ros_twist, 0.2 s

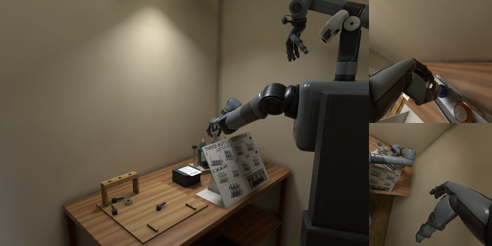R 387 118 691, -7 -39 -92, 89 39 -23, 96, tips 17 -13 122, 29 106 123, 6 107 125, -18 107 121. L 572 540 219, -1 0 -100, 32 -95 -1, 28, tips 16 -26 123, 26 -71 124, 6 -71 124, -14 -43 56. Base. Camera -967 268 653, 93 29 -23, 29 -96 -1

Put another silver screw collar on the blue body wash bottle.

right_twist: {linear: {x: 0.000, y: 0.000, z: 0.000}, angular: {x: 0.00, y: 0.00, z: 0.00}}
right_gripper: {position: 0.096}
right_thumb: {thumb_x: 0.000, thumb_y: 0.000, thumb_z: 0.000}
right_index: {index_x: 0.000, index_y: 0.000, index_z: 0.000}
right_middle: {middle_x: 0.000, middle_y: 0.000, middle_z: 0.000}
right_ring: {ring_x: 0.000, ring_y: 0.000, ring_z: 0.000}
left_twist: {linear: {x: 0.004, y: -0.001, z: -0.100}, angular: {x: 0.00, y: 0.00, z: 0.00}}
left_gripper: {position: 0.013}
left_thumb: {thumb_x: 0.000, thumb_y: 0.000, thumb_z: 0.000}
left_index: {index_x: 0.000, index_y: 0.000, index_z: 0.000}
left_middle: {middle_x: 0.000, middle_y: 0.000, middle_z: 0.000}
left_ring: {ring_x: 0.000, ring_y: 0.000, ring_z: 0.000}
cmd_vel: {linear: {x: 0.000, y: 0.000}, angular: {z: 0.00}}
